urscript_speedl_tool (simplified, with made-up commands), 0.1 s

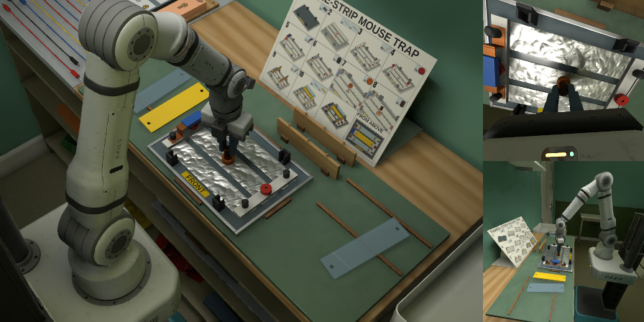R -41 1102 932, 0 100 0, 88 0 -48, 17. Base. Camera 1181, -1 78 63, 100 1 0

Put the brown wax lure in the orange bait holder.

speedl(in_tool([-0.001, -0.003, 0.015, 0.00, 0.00, 0.00]), a=5)
rq_move(226)
set_base([0.000, 0.000, 0.00])
